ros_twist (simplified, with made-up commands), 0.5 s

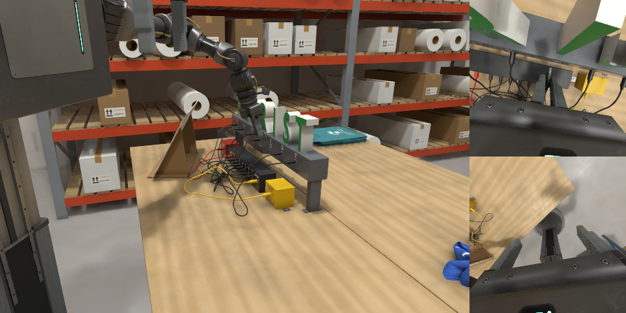R 379 -76 534, 0 0 -100, 0 -100 0, 110. L 419 683 210, 28 16 -95, 50 -87 0, 11. Base. Camera 580 -557 530, -19 93 -32, 98 20 -1

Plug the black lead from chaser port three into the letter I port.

right_twist: {linear: {x: 0.000, y: 0.000, z: 0.000}, angular: {x: 0.00, y: 0.00, z: 0.00}}
right_gripper: {position: 0.110}
left_twist: {linear: {x: 0.023, y: -0.012, z: -0.079}, angular: {x: -0.04, y: 0.09, z: 0.00}}
left_gripper: {position: 0.000}
cmd_vel: {linear: {x: 0.000, y: 0.000}, angular: {z: 0.000}}
